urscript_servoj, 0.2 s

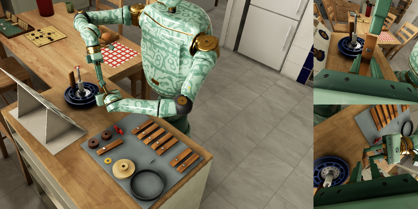R joints 88 43 -75 116 116 -92 -61, 442 -94 222, 14 39 -91, 30 86 42, 24. L joints 69 23 -75 79 -72 69 -94, 457 -56 151, -29 -86 -42, -95 32 0, 27. Torso joints 380. Base. Camera 1035 870 1033, -54 -52 -66, -71 70 4
servoj([1.5294, 0.7558, -1.3055, 2.0268, 2.0208, -1.5977, -1.0677]) # right
rq_move(200) # right
servoj([1.1995, 0.3959, -1.3054, 1.3722, -1.2588, 1.2125, -1.6443]) # left
rq_move(193) # left
set_torso([0.380])
set_base([0.000, 0.000, 0.0000])

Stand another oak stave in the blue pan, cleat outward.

servoj([1.4853, 0.7343, -1.3170, 2.0148, 1.9586, -1.5708, -1.0768]) # right
rq_move(255) # left
